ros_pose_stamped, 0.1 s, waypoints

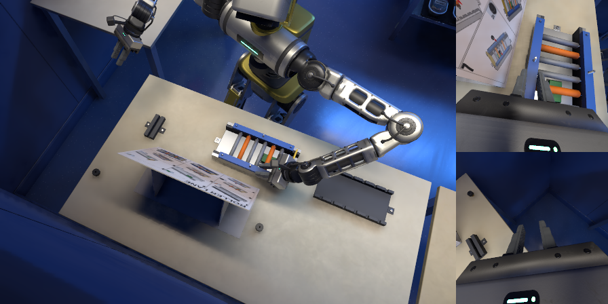R 403 -403 1002, 70 -13 -70, -18 -98 0, 30. L 313 270 906, 24 -67 -70, -94 -35 1, 21. Base. Camera 680 458 1979, -29 -27 -92, -71 71 1
right_pose: {position: {x: 0.4027, y: -0.4029, z: 1.0018}, orientation: {x: 0.919, y: -0.081, z: 0.383, w: 0.035}}
right_gripper: {position: 0.0301}
left_pose: {position: {x: 0.3133, y: 0.2703, z: 0.9062}, orientation: {x: 0.759, y: -0.524, z: 0.316, w: 0.224}}
left_gripper: {position: 0.0209}
base: {forward: 0.0000, left: 0.0000, turn_left: 0.000}

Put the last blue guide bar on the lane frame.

right_pose: {position: {x: 0.4032, y: -0.4028, z: 1.0015}, orientation: {x: 0.920, y: -0.081, z: 0.383, w: 0.035}}
left_pose: {position: {x: 0.3132, y: 0.2702, z: 0.9062}, orientation: {x: 0.759, y: -0.527, z: 0.314, w: 0.218}}
left_gripper: {position: 0.0319}
base: {forward: 0.0002, left: 0.0000, turn_left: 0.000}
